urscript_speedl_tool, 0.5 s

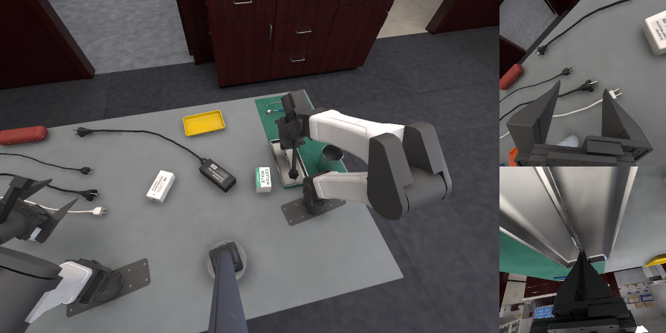R 123 613 452, -13 84 53, -98 -3 -18, 2. L -490 508 234, 5 65 76, 72 51 -48, 75. Camera 628, 0 85 52, 100 0 0

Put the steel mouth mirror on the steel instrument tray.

speedl(in_tool([-0.004, 0.006, 0.002, -0.01, -0.03, 0.00]), a=5) # right
rq_move(182) # right
speedl(in_tool([0.000, 0.000, 0.000, 0.00, 0.00, 0.00]), a=5) # left
rq_move(0) # left
